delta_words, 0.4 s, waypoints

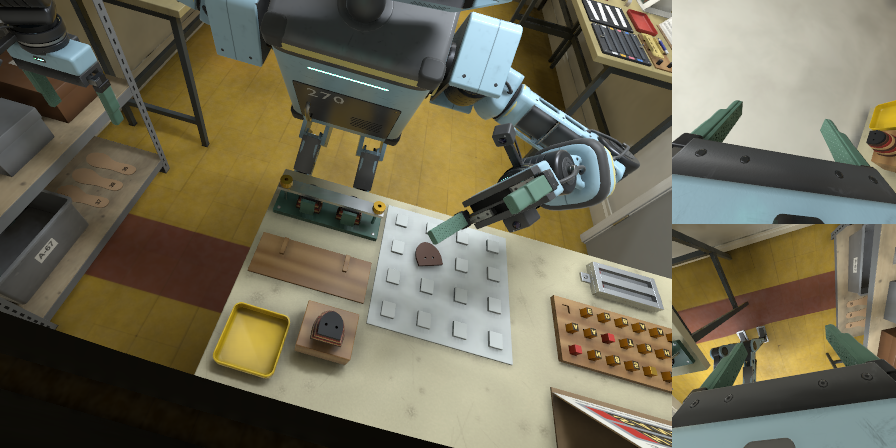R -393 461 501, 0 100 0, -97 0 24, 110. L 218 316 223, -80 -17 -58, -32 93 17, 110. Base. Camera 650, 13 84 53, 99 -15 0

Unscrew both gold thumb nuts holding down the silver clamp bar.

R right 0 L left 65 down 77 away 11 tipaway 50 cw 1 tipleft 11
